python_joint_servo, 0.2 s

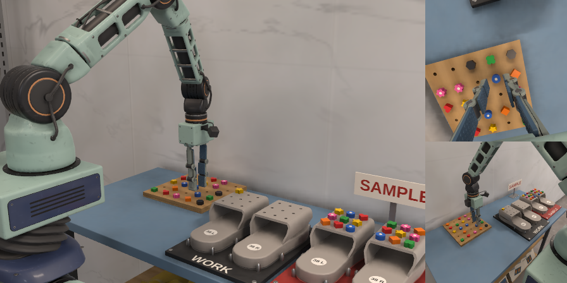R joints 10 49 17 98 -23 37 109, 545 22 62, 0 -1 -100, -100 -2 0, 33. Torso joints 418. Base. Camera -497 -849 536, 76 60 -25, 61 -79 -1
arm.servo_j([0.179, 0.856, 0.305, 1.705, -0.402, 0.647, 1.906])
arm.gripper.move(0.033)
torso.move(0.418)
base.move(0.000, 0.000, 0.000)

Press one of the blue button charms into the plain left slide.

arm.servo_j([0.177, 0.864, 0.302, 1.702, -0.403, 0.643, 1.906])
